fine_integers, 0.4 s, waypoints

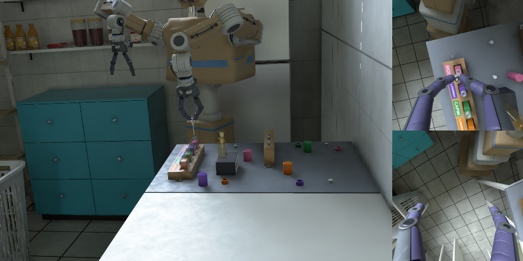R 308 -269 307, 0 0 -100, 0 100 0, 126, tips 0 -74 146, 0 74 147. L 402 222 160, -25 -8 -97, -32 95 0, 8, tips 0 12 146, 0 -13 147. Base. Camera 1704 1317 581, -74 -61 -27, -62 78 -7
30805,-26916,30726,-34,-31393,-47,12610,0,-7442,14610,0,7367,14673,40188,22172,16047,4606,-28449,621,817,0,1164,14595,0,-1313,14674,0,0,0

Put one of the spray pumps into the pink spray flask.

30819,-26950,30705,-36,-31379,-50,12610,0,-7436,14613,0,7360,14675,40004,22330,15552,4569,-28584,996,0,0,847,14483,0,-841,14531,3,5,1
